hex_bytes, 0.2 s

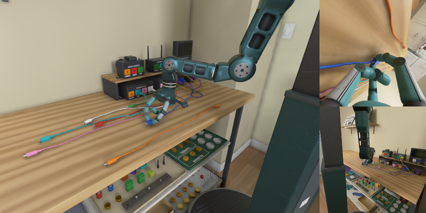R -25 356 637, -45 71 -54, -45 -71 -55, 28, tips 0 30 107, 16 9 152, -16 9 152. Base. Camera 370, 0 42 91, 100 -1 0

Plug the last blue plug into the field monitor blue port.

6F88536457F072A872E9D800800800800800800800800800800800800
